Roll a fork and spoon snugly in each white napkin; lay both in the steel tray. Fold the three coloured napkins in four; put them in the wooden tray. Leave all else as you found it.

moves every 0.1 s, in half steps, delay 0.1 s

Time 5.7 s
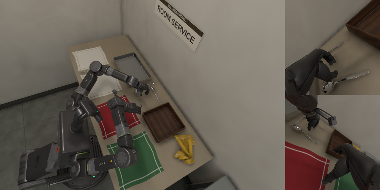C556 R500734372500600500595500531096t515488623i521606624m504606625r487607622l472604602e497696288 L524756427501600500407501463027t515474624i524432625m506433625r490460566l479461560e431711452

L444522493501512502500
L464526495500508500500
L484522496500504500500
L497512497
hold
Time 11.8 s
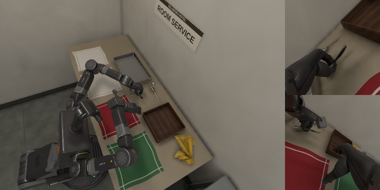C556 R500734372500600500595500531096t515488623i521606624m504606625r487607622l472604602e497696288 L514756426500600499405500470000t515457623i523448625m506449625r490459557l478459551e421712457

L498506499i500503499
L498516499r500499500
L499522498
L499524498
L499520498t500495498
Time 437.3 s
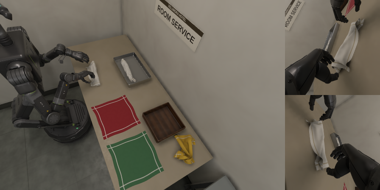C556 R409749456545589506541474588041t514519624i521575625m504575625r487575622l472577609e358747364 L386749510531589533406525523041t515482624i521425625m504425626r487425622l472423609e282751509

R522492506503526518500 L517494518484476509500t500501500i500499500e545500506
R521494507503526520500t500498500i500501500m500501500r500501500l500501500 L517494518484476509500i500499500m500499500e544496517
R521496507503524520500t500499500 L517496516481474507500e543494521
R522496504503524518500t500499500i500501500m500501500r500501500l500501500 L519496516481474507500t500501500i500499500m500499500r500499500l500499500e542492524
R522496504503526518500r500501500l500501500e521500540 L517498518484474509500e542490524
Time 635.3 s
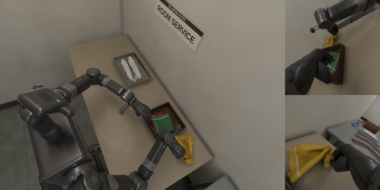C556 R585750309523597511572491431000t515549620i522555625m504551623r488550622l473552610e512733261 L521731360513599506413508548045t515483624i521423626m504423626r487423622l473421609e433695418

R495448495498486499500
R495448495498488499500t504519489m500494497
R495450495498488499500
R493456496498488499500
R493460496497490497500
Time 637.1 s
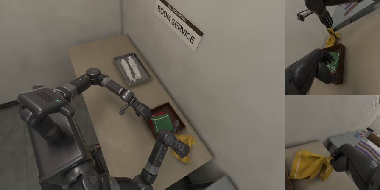C556 R583730307524596511583486446000t515550620i522555625m504551624r488549622l473552610e517728256 L521731360513599506413508548045t515483624i521423626m504423626r487423622l473421609e433695418

R496468499499494498500
R496462499499490496500
R496452499496488495500
R493448498496488495500
R491446498496486495500
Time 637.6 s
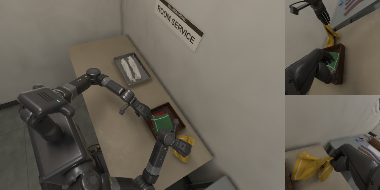C556 R583721307526596511586482453000t514550620i522555625m504551624r488549622l473552610e520725255 L521731360513599506413508548045t515483624i521423626m504423626r487423622l473421609e433695418

R491444498496486495500
R489446497496486495500
R487446497498486494500e519476493
R487446497498486494500
R487446497496488495500
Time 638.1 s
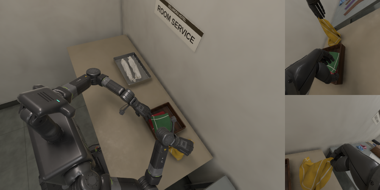C556 R580707306529595512591477465000t514550620i522554625m504551624r488549622l473552610e524720254 L521731360513599506413508548045t515483624i521423626m504423626r487423622l473421609e433695418

R485446500497486497500e519470495
R484446500496486495500e533440460
R481446497498486494500e540418435
R479450493499488496500e532424443
R478450494497486497500e522438459
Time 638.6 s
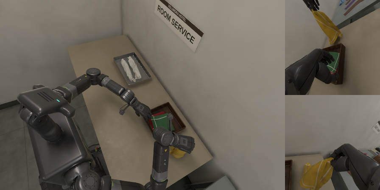C556 R577693306532594513593472477000t514550620i522554625m504551624r488549622l473552610e531708247 L521731360513599506413508548045t515483624i521423626m504423626r487423622l473421609e433695418

R476448496496486495500e515446471
R472450497496486495500e512452476
R470452498497486497500e511452478
R468454496499486496500e508452477
R465454495498486494500e506454478
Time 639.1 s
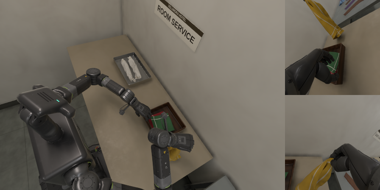C556 R571681305534593515594468490000t514550620i522553625m504551624r488549622l473552610e535693239 L521731360513599506413508548045t515483624i521423626m504423626r487423622l473421609e433695418

R464456495496486495500e505454480
R462460498496486495500e503456481
R458462499498486494500e500456479
R456466498497486497500t505519490e500460484
R453468496497486497500e498460486
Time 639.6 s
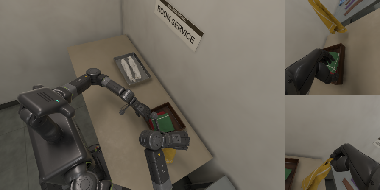C556 R561671304536592517593463502000t514550620i522553624m504552624r488549622l473552610e536681233 L521731360513599506413508548045t515483624i521423626m504423626r487423622l473421609e433695418

R451472497499488496500e498464486
R454480498499488496500e497470488
R461484500497490497500e499476490
R469490500497492497500e498480492
R477492500499494498500e498488494
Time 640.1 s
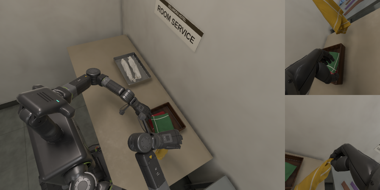C556 R550666304538591518591460513000t513551620i522553624m504552624r488549622l473552610e536673230 L521731360513599506413508548045t515483624i521423626m504423626r487423622l473421609e433695418

R487494499e498494494
R494498500
hold
hold
hold
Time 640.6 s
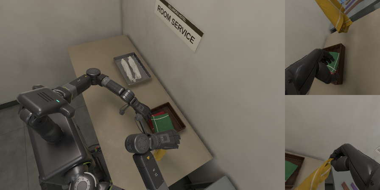C556 R548665304538591519590459514000t513551620i522553624m504552624r488549622l473552610e536671229 L521731360513599506413508548045t515483624i521423626m504423626r487423622l473421609e433695418

hold
hold
hold
hold
hold
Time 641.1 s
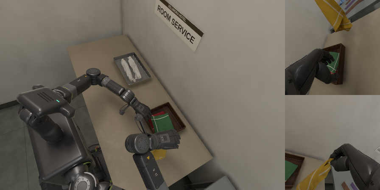C556 R548665304538591519590459514000t513551620i522553624m504552624r488549622l473552610e536671229 L521731360513599506413508548045t515483624i521423626m504423626r487423622l473421609e433695418

hold
hold
hold
hold
hold
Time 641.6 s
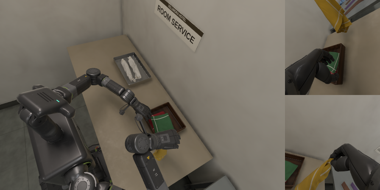C556 R548665304538591519590459514000t513551620i522553624m504552624r488549622l473552610e536671229 L521731360513599506413508548045t515483624i521423626m504423626r487423622l473421609e433695418

hold
hold
hold
hold
hold
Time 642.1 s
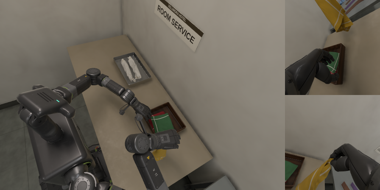C556 R548665304538591519590459514000t513551620i522553624m504552624r488549622l473552610e536671229 L521731360513599506413508548045t515483624i521423626m504423626r487423622l473421609e433695418

hold
hold
hold
hold
hold
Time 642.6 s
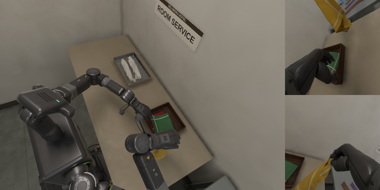C556 R548665304538591519590459514000t513551620i522553624m504552624r488549622l473552610e536671229 L521731360513599506413508548045t515483624i521423626m504423626r487423622l473421609e433695418

hold
hold
hold
hold
hold
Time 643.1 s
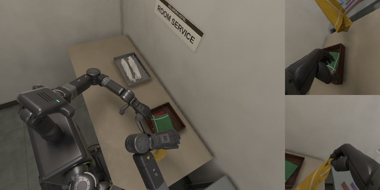C556 R548665304538591519590459514000t513551620i522553624m504552624r488549622l473552610e536671229 L521731360513599506413508548045t515483624i521423626m504423626r487423622l473421609e433695418

hold
hold
hold
hold
hold
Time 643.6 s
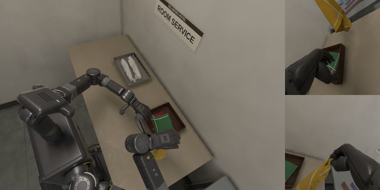C556 R548665304538591519590459514000t513551620i522553624m504552624r488549622l473552610e536671229 L521731360513599506413508548045t515483624i521423626m504423626r487423622l473421609e433695418

hold
hold
hold
hold
hold
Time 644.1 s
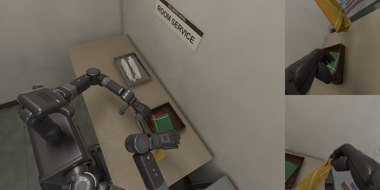C556 R548665304538591519590459514000t513551620i522553624m504552624r488549622l473552610e536671229 L521731360513599506413508548045t515483624i521423626m504423626r487423622l473421609e433695418

hold
hold
hold
hold
hold
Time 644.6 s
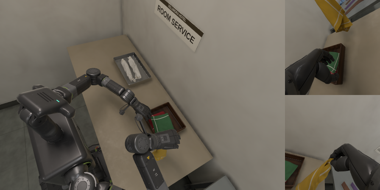C556 R548665304538591519590459514000t513551620i522553624m504552624r488549622l473552610e536671229 L521731360513599506413508548045t515483624i521423626m504423626r487423622l473421609e433695418

hold
hold
hold
hold
hold
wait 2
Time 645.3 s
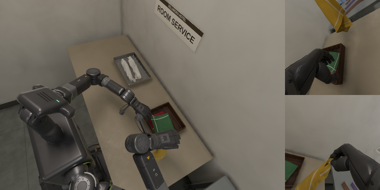C556 R548665304538591519590459514000t513551620i522553624m504552624r488549622l473552610e536671229 L521731360513599506413508548045t515483624i521423626m504423626r487423622l473421609e433695418

hold
hold
B496500498
B485501492
R493496498499500498500 B469503484
B456504476
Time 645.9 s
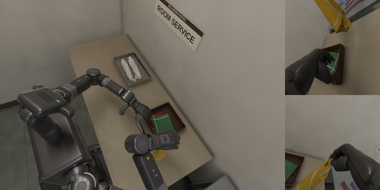C556 R548666302537591518591460514000t513551620i522553624m504552624r488549622l473552610e533671227 L521732359512599506413508549045t515483624i521423626m504423626r487423622l473421609e432695417

B448504472
B446504471
B452504475
B464503481
B479502489
